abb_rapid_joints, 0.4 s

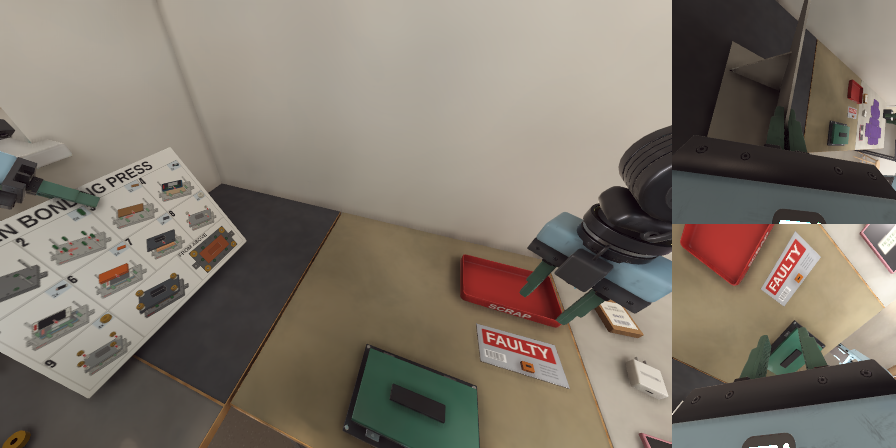R joints 134 74 -94 131 -77 96 -61, 361 -319 226, 0 0 -100, -88 -48 0, 40. L joints 107 66 -64 69 119 -83 -14, 582 445 271, 32 -62 -72, -39 -78 50, 3. Torso joints 421. Base. Head -3 41. Camera 190 -4 537, 75 -4 -66, -5 -100 0
T_ROB_R: MoveAbsJ [133.8,73.8,-94.4,131.5,-77.1,96.4,-60.6], vmax, fine, tool0;
T_ROB_R: g_MoveTo 39.9;
T_ROB_L: MoveAbsJ [106.6,66.4,-64.5,68.8,118.7,-82.8,-13.9], vmax, fine, tool0;
T_ROB_L: g_MoveTo 2.9;
Set_torso [421.5];
Set_base [0.0,0.0,0.0];
Set_head [-2.9,41.2];

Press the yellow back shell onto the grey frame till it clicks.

T_ROB_R: MoveAbsJ [133.8,73.8,-94.4,131.5,-77.1,96.5,-60.6], vmax, fine, tool0;
T_ROB_L: MoveAbsJ [102.6,67.9,-64.2,69.4,119.8,-80.6,-16.6], vmax, fine, tool0;
T_ROB_L: g_MoveTo 3.4;
